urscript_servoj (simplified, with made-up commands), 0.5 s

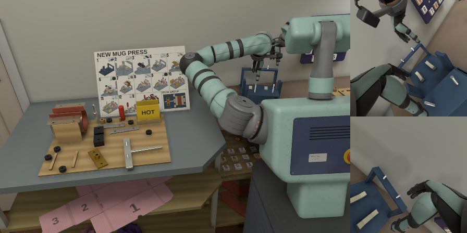R joints 124 49 -85 80 -126 86 -144, 679 -78 174, -1 0 -100, 100 0 -1, 67, tips 13 0 105, 18 79 105, 3 79 105. L joints 111 54 -63 112 104 -107 105, 550 47 163, 0 0 -100, -98 20 0, 79, tips 13 7 104, 18 -85 105, 3 -85 106. Torso joints 110. Base. Camera -581 439 688, 84 -1 -54, -4 -100 -3
right: servoj([2.1688, 0.8602, -1.4901, 1.3946, -2.1913, 1.4967, -2.5057])
right: rq_move(44)
right: set_thumb([0.013, 0.000, 0.105])
right: set_index([0.018, 0.079, 0.105])
right: set_middle([0.003, 0.079, 0.105])
left: servoj([1.9322, 0.9435, -1.0916, 1.9554, 1.8192, -1.8658, 1.8329])
left: rq_move(4)
left: set_thumb([0.013, 0.007, 0.104])
left: set_index([0.018, -0.085, 0.105])
left: set_middle([0.003, -0.085, 0.106])
set_torso([0.110])
set_base([0.000, 0.000, 0.0000])

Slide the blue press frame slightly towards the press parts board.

right: servoj([2.1697, 0.8623, -1.4911, 1.3969, -2.1949, 1.4971, -2.5027])
right: set_middle([0.003, 0.080, 0.105])
left: servoj([1.9572, 0.8694, -1.1696, 2.0561, 1.7892, -1.8845, 2.0257])
left: set_thumb([0.013, 0.007, 0.105])
left: set_middle([0.004, -0.086, 0.106])
set_base([0.000, 0.000, -0.0001])
